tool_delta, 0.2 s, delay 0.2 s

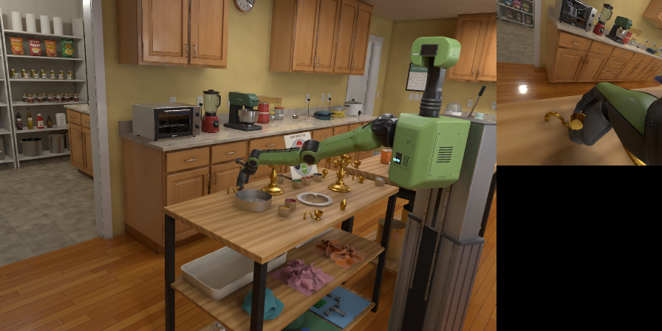R -12 604 1791, -22 97 -3, -11 0 99, 30, tips 15 23 124, 24 67 125, 6 68 125, -10 43 56. Base. Camera 640, 1 26 97, 100 -5 0

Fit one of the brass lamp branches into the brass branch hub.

R504500483499500505485t501513497i499495499m500494498r500500500 B500500500
